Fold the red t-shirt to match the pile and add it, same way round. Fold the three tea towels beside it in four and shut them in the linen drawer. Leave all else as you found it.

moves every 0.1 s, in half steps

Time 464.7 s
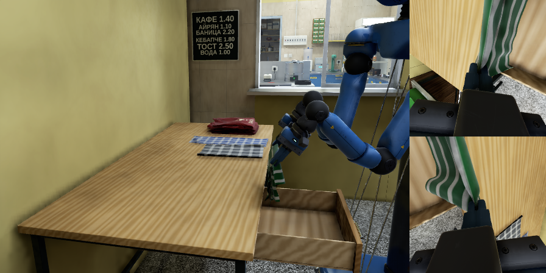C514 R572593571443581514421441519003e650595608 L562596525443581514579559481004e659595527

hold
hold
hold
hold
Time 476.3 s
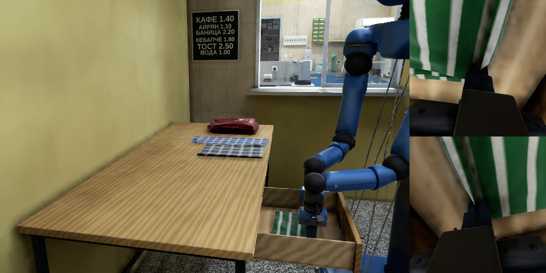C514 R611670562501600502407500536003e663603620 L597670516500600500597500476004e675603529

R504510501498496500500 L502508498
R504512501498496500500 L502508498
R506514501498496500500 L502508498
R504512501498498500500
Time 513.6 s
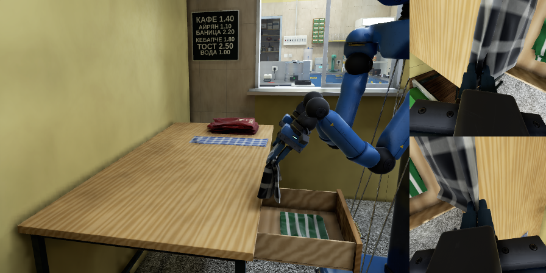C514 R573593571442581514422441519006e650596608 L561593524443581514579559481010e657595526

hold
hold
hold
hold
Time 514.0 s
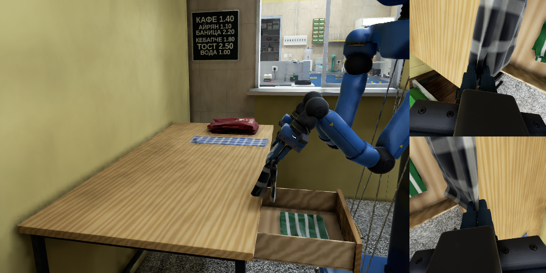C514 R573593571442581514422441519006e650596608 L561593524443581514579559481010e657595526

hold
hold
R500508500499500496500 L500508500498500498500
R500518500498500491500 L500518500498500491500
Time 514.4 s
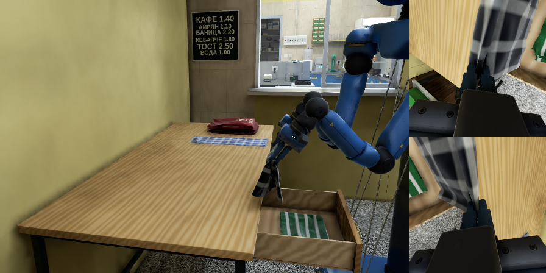C514 R573594571443581514421442519006e650596608 L561594524444582514579558480010e657595526

R500534500497500487500 L500534500497500485500
R500548502496500481500 L500548500496500481500
R500556502497500477500 L502556500494500478500
R500556502495500476500 L500558502495500476500
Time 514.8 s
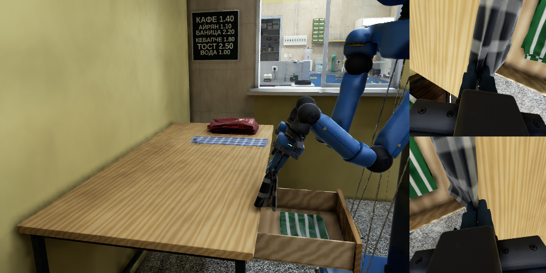C514 R573604571455589511414454520006e649596610 L561603524456589511586546479010e655593527

R500558502493500476500 L500558500493500476500
R500558500495500476500 L500556500493500476500
R500558500495500476500 L502558500495500476500
R500556502495500476500 L500556500495500476500
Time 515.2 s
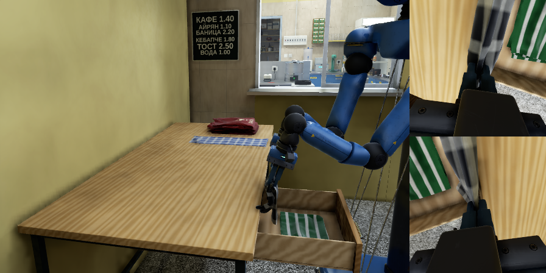C514 R572617572472596507407471522006e646595612 L561617525473596507593528477010e651591528

R500554502495498476500 L500554500495500476500
R500550502494500478500 L500550500494500478500
R500538500495500485500 L502538500495500485500
R502524500496500489500 L502522500496500491500
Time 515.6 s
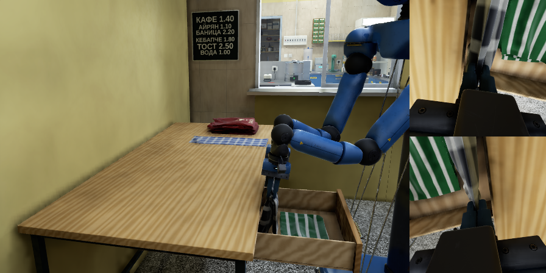C514 R572628572487599503404487523006e643594613 L561628525489599503596512476010e646587529

L502510500
R502500500
hold
hold
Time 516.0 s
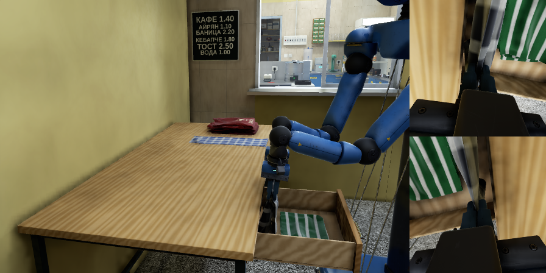C514 R572629572489599502403489523006e642594613 L561629525490599502597510476010e645587529

hold
hold
hold
hold
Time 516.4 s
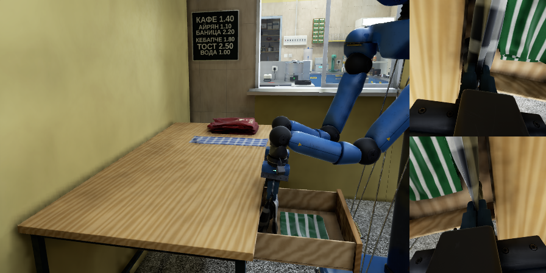C514 R572629572489599502403489523006e642594613 L561629525490599502597510476010e645587529

hold
hold
hold
hold
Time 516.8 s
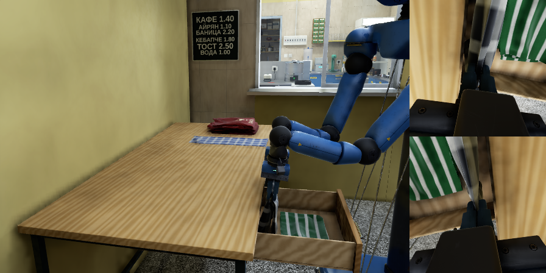C514 R572629572489599502403489523006e642594613 L561629525490599502597510476010e645587529

hold
hold
hold
hold
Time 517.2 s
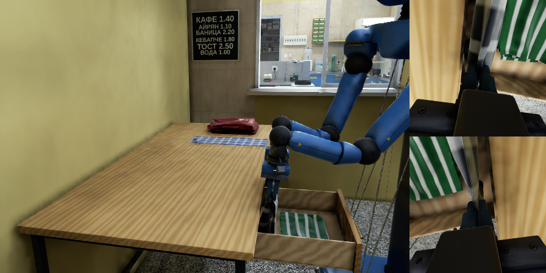C514 R572629572489599502403489523006e642594613 L561629525490599502597510476010e645587529

hold
hold
hold
hold
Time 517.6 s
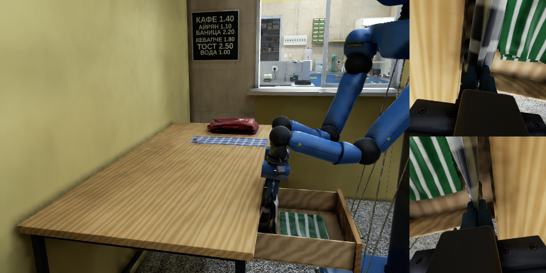C514 R572629572489599502403489523006e642594613 L561629525490599502597510476010e645587529

hold
hold
hold
hold
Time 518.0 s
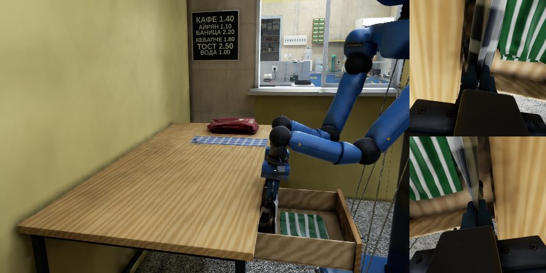C514 R572629572489599502403489523006e642594613 L561629525490599502597510476010e645587529

hold
hold
hold
hold
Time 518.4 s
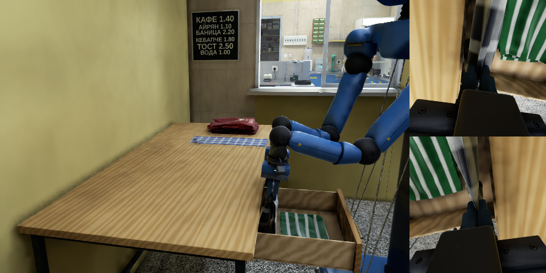C514 R572629572489599502403489523006e642594613 L561629525490599502597510476010e645587529

hold
hold
R500504500 L500504500
R502510500502500500500 L502510498498500502500
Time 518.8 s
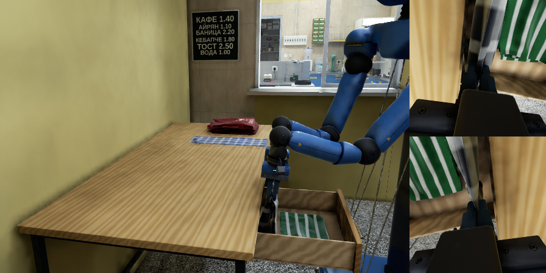C514 R572630572489599502403489523006e642594613 L561629525490599502597510476010e645587529

R506518499 L507518497494500501500
R511526498504500499500 L511524498491498502500
R515530497 L515528497491498502500
R519530496504500499500 L517530495491500502500
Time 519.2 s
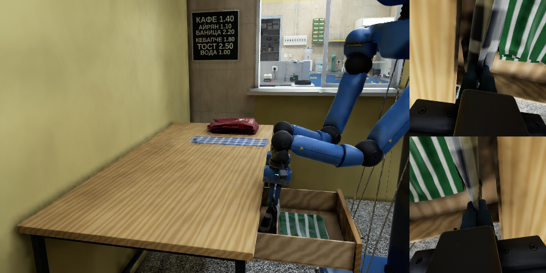C514 R574635571490599505403489523006e644595613 L563635524489599497597510476010e649589531

R524532495 L524532495494500501500
R530532494 L530532492498498502500
R538532492 L539534490
R543532490 L545532489502498500500
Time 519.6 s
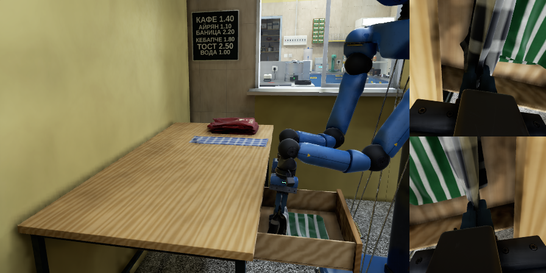C514 R581642570490599506403489523006e649597614 L570642522488599494597510477010e656594531

R549534490 L549532490502496500500
R549532490 L549532488
R547532489498500500500 L545532489502498498500
R545532491 L543532490503498496500
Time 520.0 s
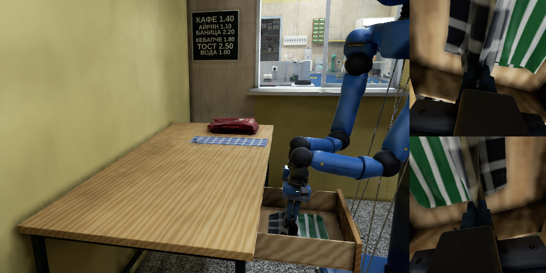C514 R591650567490599506403489523006e656601617 L580649520488599496597511479010e666599530

R543532490498500498500 L543532490503498496500
R541532490497500495500 L543532490503498496500
R542532492497500495500 L541532490503500495500
R540530492496500497500 L541530490501500494500
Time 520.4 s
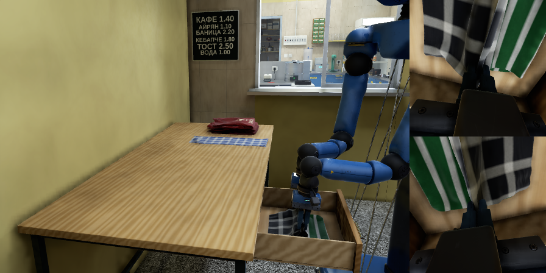C514 R601657565492600504403492523006e661603619 L590656518492600498598508480010e674602530

R538530492496500497500 L539530490501498496500
R532528492496500497500 L533528490503498496500
R528526493497500495500 L528526493503500495500
R524524495497500493500 L524524495501500494500
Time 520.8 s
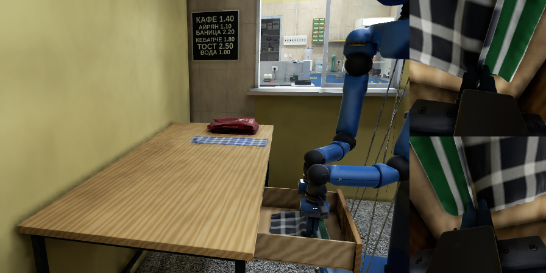C514 R608663563495600502403494523006e665604622 L597663516495600500598505481010e679604530

R521522496497500493500 L521522496499500494500
R517520497499500494500 L517520495499500494500
R513514498499500496500 L511514496501500494500
R506508499498500498500 L507506497
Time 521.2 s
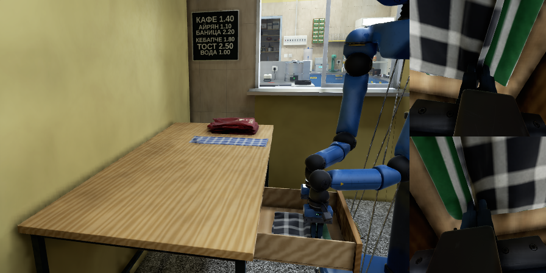C514 R612668562499600500403499523006e665604622 L601667515500600500598500481010e679604529

L502502498
hold
L500500500
hold
R502500500500500500540 L502500500500500500540
R506500499500500498540 L504500499498500500540
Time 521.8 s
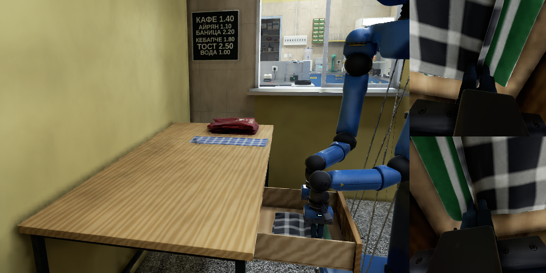C514 R612668562499600500403499523006e666604622 L601668515500600500598500481010e680604529

R511500498500500498540 L511498498498500498540
R519498496499500496540 L519498496499500496540
R526498493499500494540 L526498493499502496500
R526496493499500494537 L526496493499502494500
